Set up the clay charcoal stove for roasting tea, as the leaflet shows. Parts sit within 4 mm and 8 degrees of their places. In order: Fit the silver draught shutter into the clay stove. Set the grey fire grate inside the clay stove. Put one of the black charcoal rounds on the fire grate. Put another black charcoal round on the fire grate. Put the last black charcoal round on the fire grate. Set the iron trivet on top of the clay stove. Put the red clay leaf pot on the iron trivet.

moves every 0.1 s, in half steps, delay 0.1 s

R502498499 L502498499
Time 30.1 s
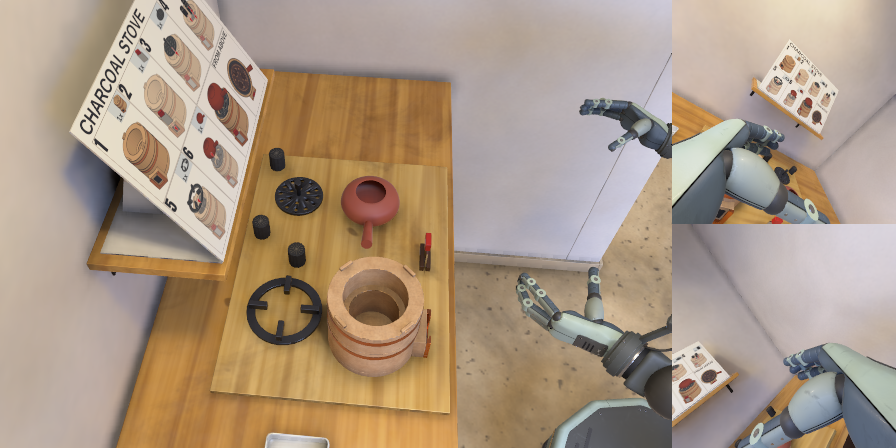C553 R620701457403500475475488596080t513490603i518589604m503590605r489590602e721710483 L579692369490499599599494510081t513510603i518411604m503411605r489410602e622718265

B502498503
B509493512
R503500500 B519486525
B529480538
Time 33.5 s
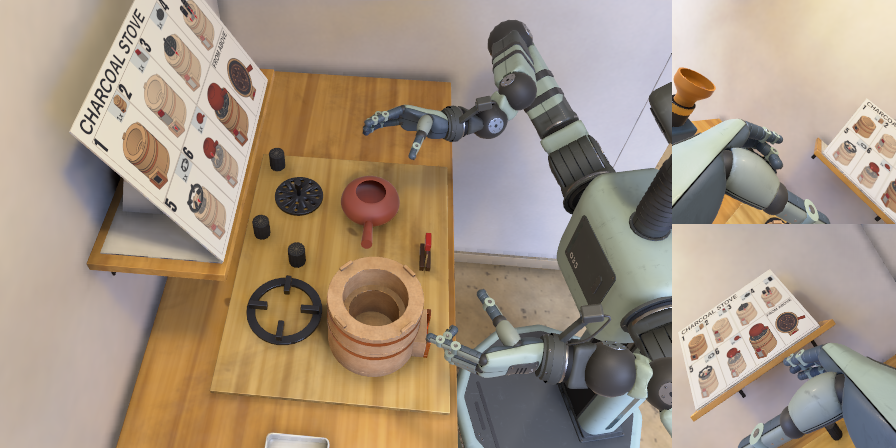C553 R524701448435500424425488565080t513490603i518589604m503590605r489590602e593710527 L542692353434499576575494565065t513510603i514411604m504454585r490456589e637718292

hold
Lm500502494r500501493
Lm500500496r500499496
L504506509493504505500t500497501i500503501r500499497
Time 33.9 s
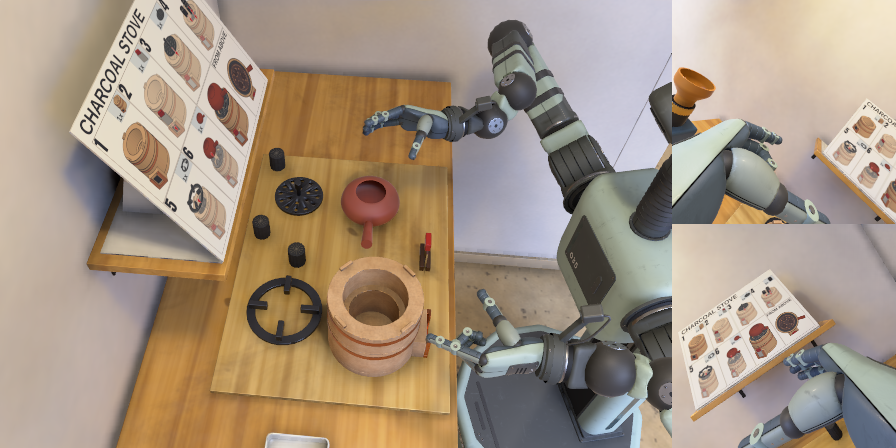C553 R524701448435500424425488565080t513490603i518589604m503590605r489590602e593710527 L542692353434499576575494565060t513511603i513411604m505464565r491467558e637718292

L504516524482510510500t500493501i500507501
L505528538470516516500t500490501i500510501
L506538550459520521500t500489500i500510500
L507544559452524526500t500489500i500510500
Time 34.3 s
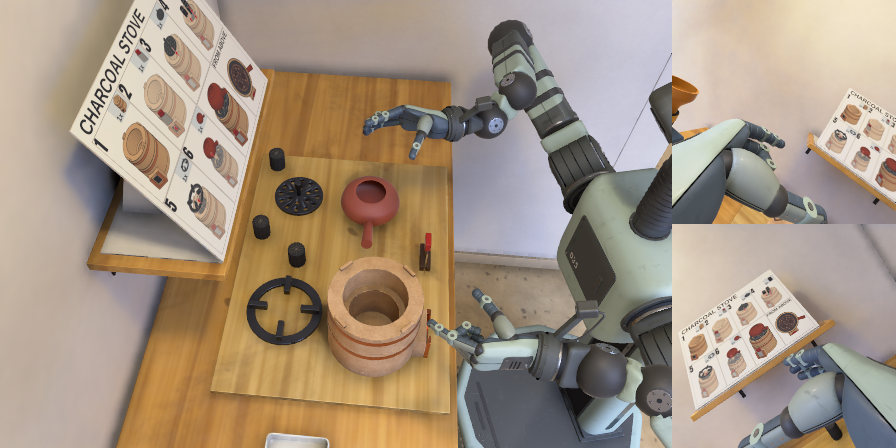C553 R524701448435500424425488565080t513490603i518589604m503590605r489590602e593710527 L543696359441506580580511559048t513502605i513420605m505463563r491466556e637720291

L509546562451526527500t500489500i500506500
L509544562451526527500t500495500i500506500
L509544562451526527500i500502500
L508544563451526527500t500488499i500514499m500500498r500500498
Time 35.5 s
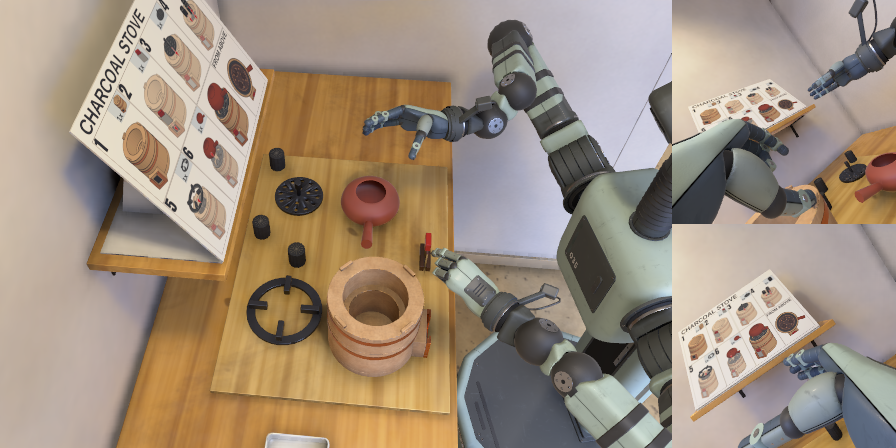C553 R524701448435500424425488565080t513490603i518589604m503590605r489590602e593710527 L547727398464566566560571462030t512490604i513431605m505463562r491466556e619716296

L511546565451526524500
L511546565451524527500
L511546565451524527500
L511546565452526526500
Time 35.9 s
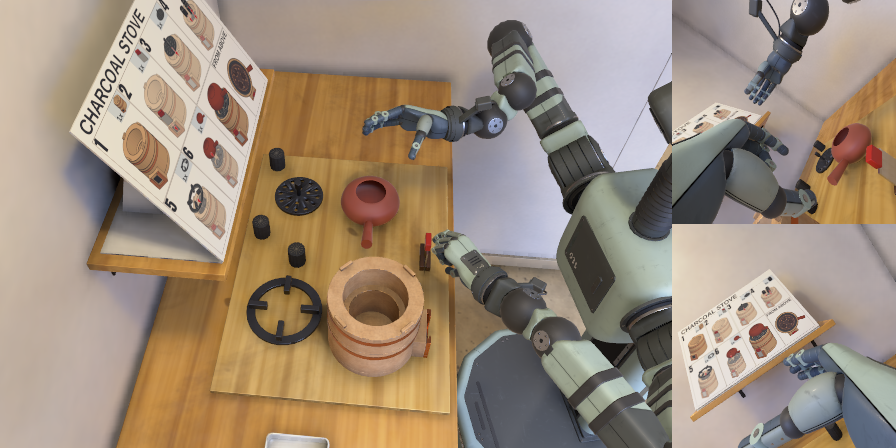C553 R524701448435500424425488565080t513490603i518589604m503590605r489590602e593710527 L549738411461579546537560429030t512490604i513431605m505463562r491466556e607708305

L511548565452526526500
L513548564452524526500
L513548564451524527500
L512548562452524526500
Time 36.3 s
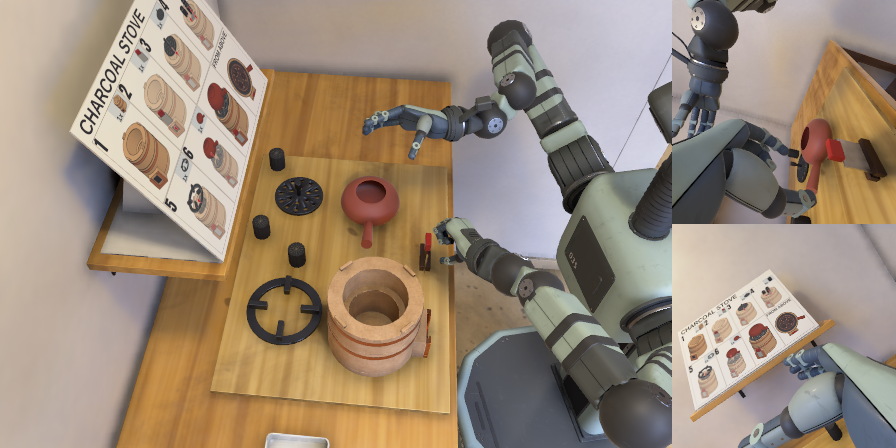C553 R524701449435500424425488565080t513490603i518589604m503590605r489590602e593710527 L551748424452584525513535407030t512490604i513431605m505463562r491466556e597697321

L512546562454524525500
L511540551461520520500e478474598
L509530538470516516500
L508516521482510510500
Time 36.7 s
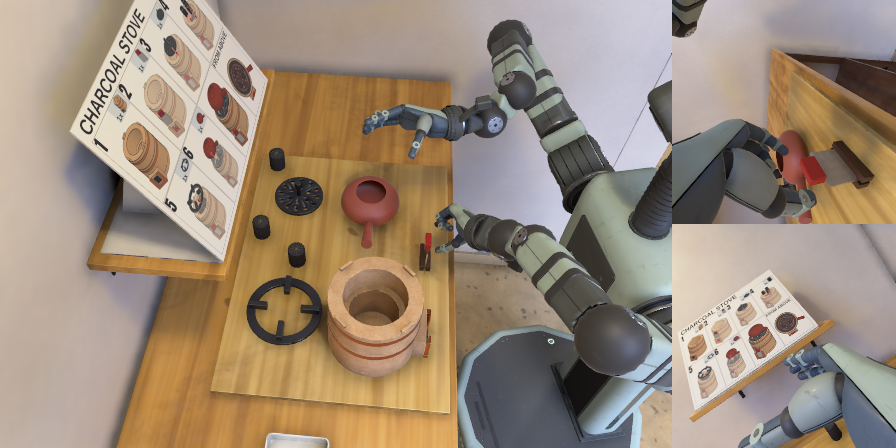C553 R524701449435500424425488565080t513490603i518589604m503590605r489590602e593710527 L552757436441580508494505400030t512490604i513431605m505463562r491466556e591689343

L505506507
hold
hold
hold
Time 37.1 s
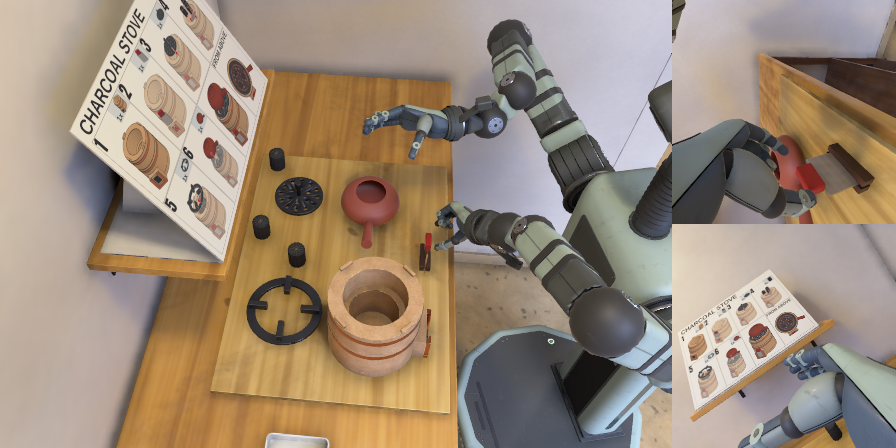C553 R524701449435500424425488565080t513490603i518589604m503590605r489590602e593710527 L552759437439579505491500400030t512490604i513431605m505463562r491466556e591687349

hold
hold
L504496499
hold
hold
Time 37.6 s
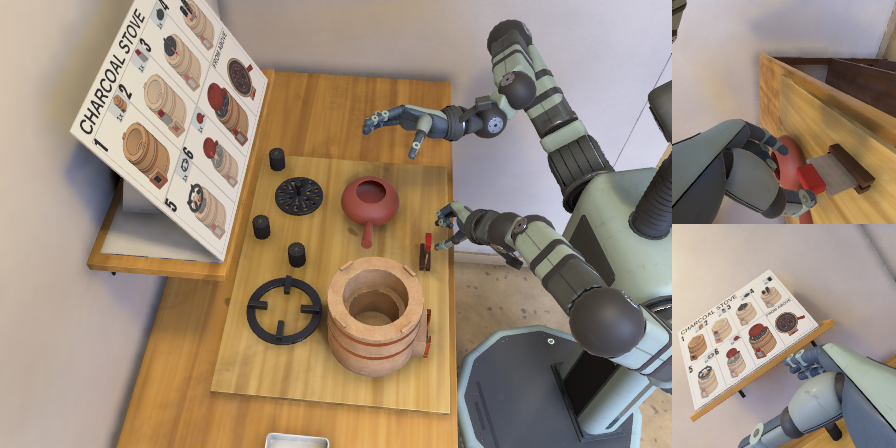C553 R524701449435500424425488565080t513490603i518589604m503590605r489590602e593710527 L553758437439579505491500400030t512490604i513431605m505463562r491466556e591687349

hold
L493508493500502500500
L485516489500504500500
L480522492
L483520497
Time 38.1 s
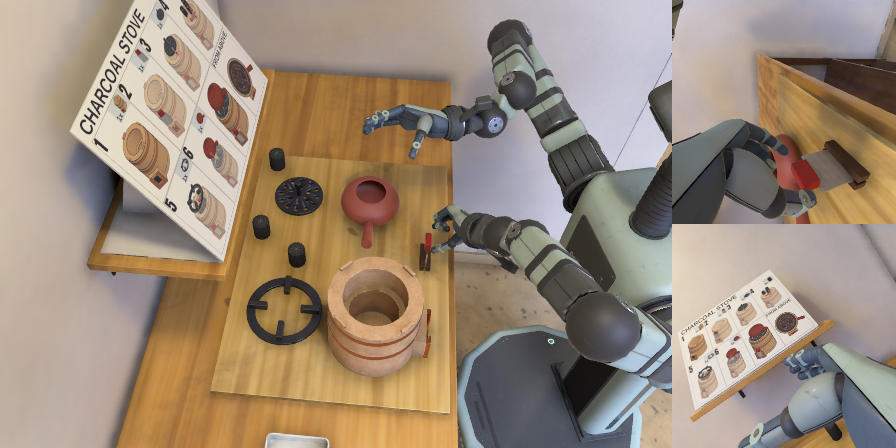C553 R524701449435500424425488565080t513490603i518589604m503590605r489590602e593710527 L550761436439579506489500401030t512490604i513431605m505463562r491466556e589689348

L493512500
L499504498
hold
hold
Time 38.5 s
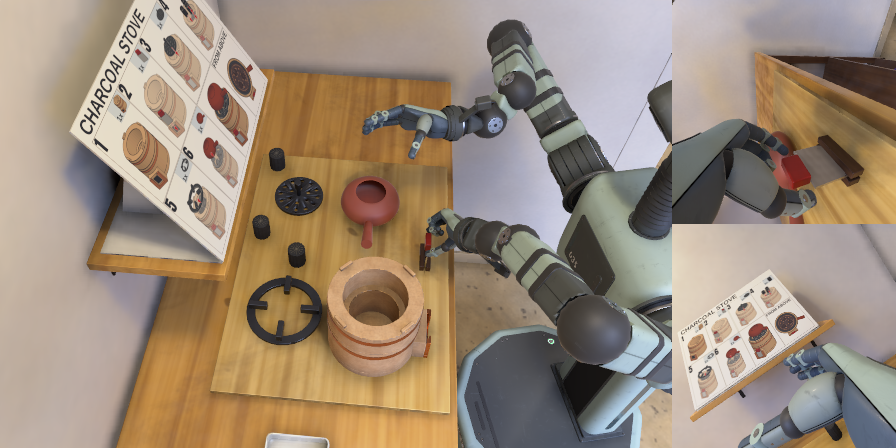C553 R524701449435500424425488565080t513490603i518589604m503590605r489590602e593710527 L548763436439579506489500401030t512490604i513431605m505463562r491466556e587691348

L502498499
hold
Lt500496500i499504500
Lt500492500i499507500
Lt500489500i500510500
Lt500495500i500506500
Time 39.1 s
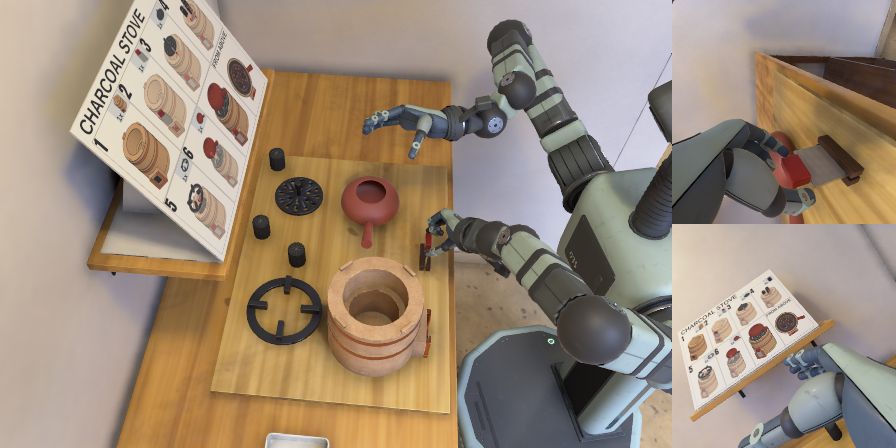C553 R524701449435500424425488565080t513490603i518589604m503590605r489590602e593710527 L548763436439579506489500401026t513487604i512434605m505463562r491466556e587691348

Lt501495499i501505499m500500499r500500499
Lt501489498i502511498m500500497r500500497
Lt501481495i502518495
Lt501482495m500500497
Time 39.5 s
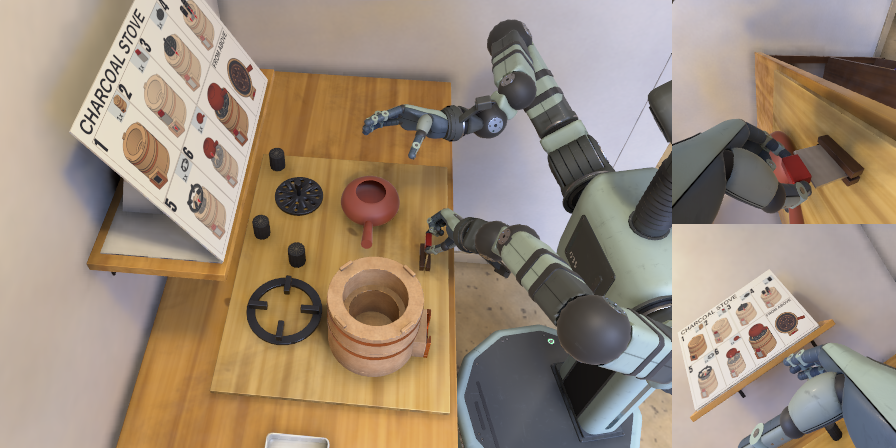C553 R524701449435500424425488565080t513490603i518589604m503590605r489590602e593710527 L548763436439579506489500401017t513481604i513440605m505463561r491466555e587691348

Lt501481495i502518495m500500497r500500498
Lr500500498
Lm500500497r500500498
Lr500500498
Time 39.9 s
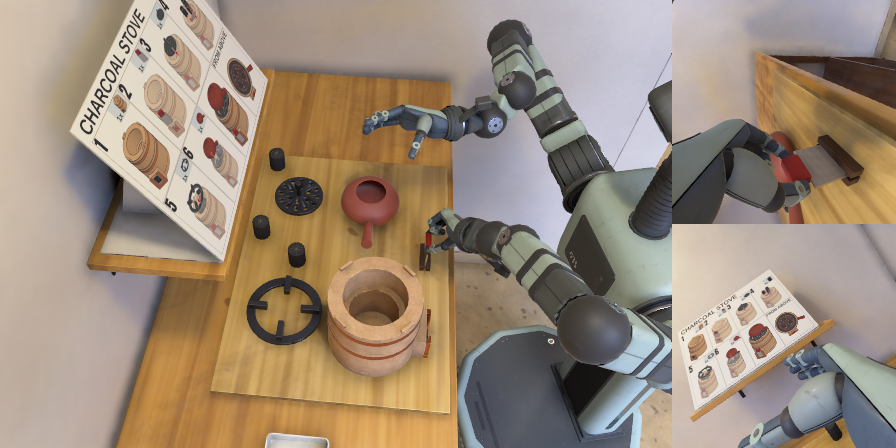C553 R524701449435500424425488565080t513490603i518589604m503590605r489590602e593710527 L548763436439579506489500401015t513480604i513441605m505463558r491466552e587691348

hold
L503488498m500500498r500499498
L503468498
L502450489498500501500
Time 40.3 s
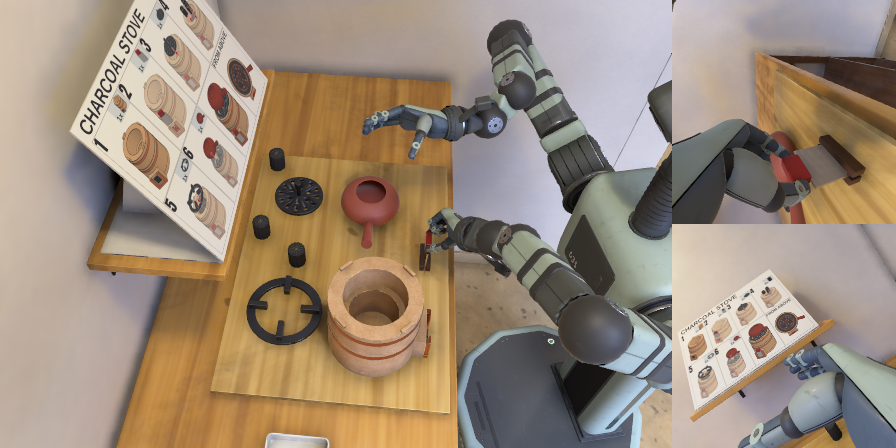C553 R524701449435500424425488565080t513490603i518589604m503590605r489590602e593710527 L548762436439579506489500401015t513480604i513441605m505463555r491465549e588691348

L499438471497500502500m500499498r500499498
L496438449494500502500
L496448432493500500500e537490445
L495462420491498501500e536498440
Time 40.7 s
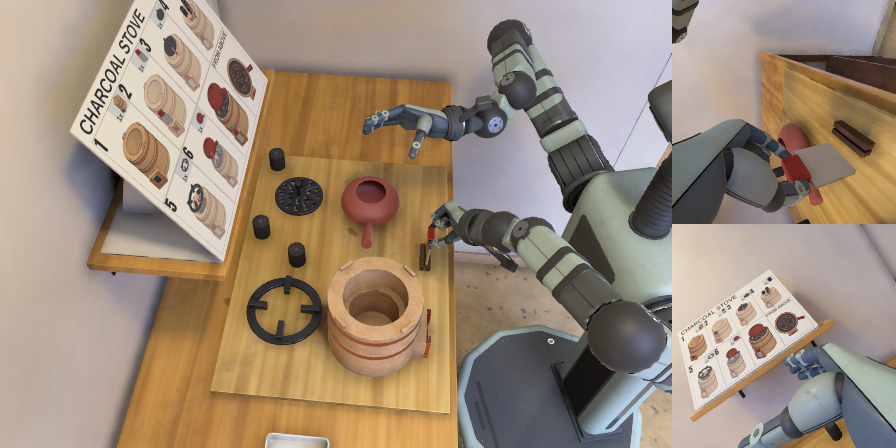C553 R524701449435500424425488565080t513490603i518589604m503590605r489590602e593710527 L548750429438579504489497401016t513480604i513441605m505462553r491464547e595686343

L494472419491498501500
L492480413491500501500
L495488409490500500500
L494498404488498501500
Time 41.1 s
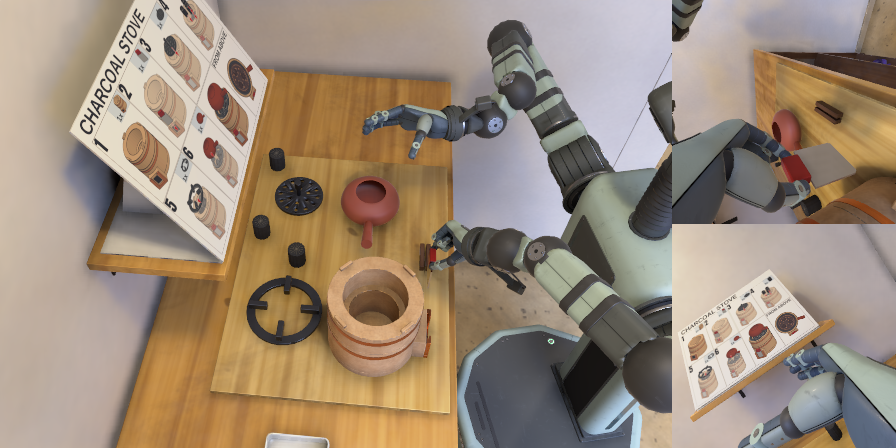C553 R524701449435500424425488565080t513490603i518589604m503590605r489590602e593710527 L546745412438578499490491401016t513480604i513441605m505462553r491464547e603686330

L493508407490498502500
L493512420491500501500
L496512442493500500500
L499506467
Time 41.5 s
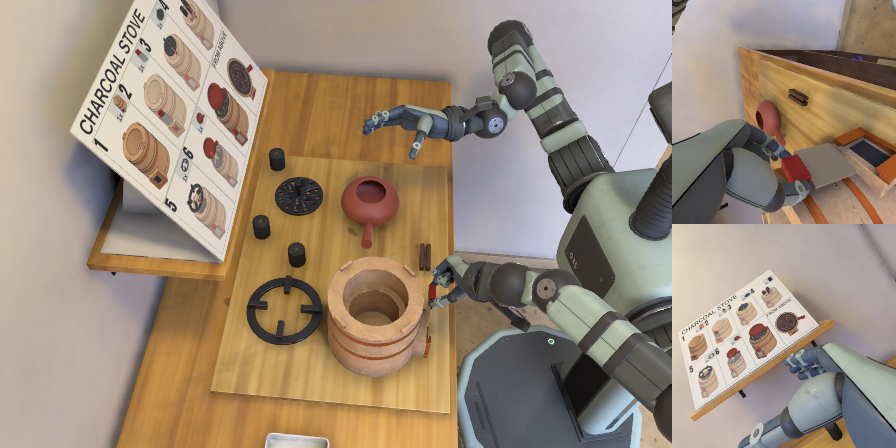C553 R524701448435500424425488565080t513490603i518589604m503590605r489590602e593710528 L545746394437578493490484402016t513480604i513441605m505462553r491464547e610689319

L501502487
hold
hold
hold
L503498498500498500500
